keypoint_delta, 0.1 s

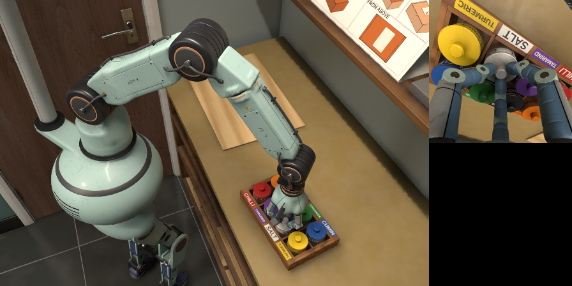R 164 1009 594, 0 100 0, -47 0 88, 16, tips 0 -16 146, 15 8 146, -13 8 146. Base. Camera 1090, -3 75 66, 100 4 0

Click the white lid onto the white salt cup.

R500498500508499485492500514t500490500i508505500m490506500 B500500500
